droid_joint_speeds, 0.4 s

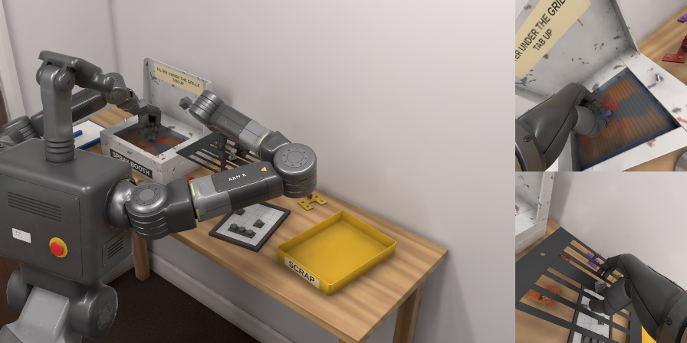R joints 113 54 -86 124 -112 95 -95, 477 -215 160, 0 0 -100, 95 -30 0, 53, tips 15 12 125, 24 80 125, 6 80 125, -10 43 56, -22 41 51. L joints 77 34 -55 98 52 -83 34, 595 126 86, 0 -1 -100, -95 30 0, 1, tips 15 -34 124, 16 -56 125, 7 -44 71, -10 -40 62, -21 -39 56. Torso joints 186. Base. Camera -891 -887 1087, 77 34 -54, 40 -91 1

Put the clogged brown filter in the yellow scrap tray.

[0.00, 0.00, 0.00, 0.00, 0.00, 0.00, 0.00, 0.60, 0.002, 0.000, -0.002, 0.000, 0.000, 0.000, 0.000, 0.000, 0.000, 0.000, 0.000, 0.000, 0.000, 0.000, 0.000, 0.17, -0.05, 0.07, -0.04, 0.11, -0.17, -0.03, 1.00, 0.000, 0.000, 0.000, 0.000, 0.000, 0.000, 0.000, 0.000, -0.007, 0.000, 0.000, -0.007, -0.001, 0.000, -0.002, 0.000, 0.000, 0.000, 0.000]
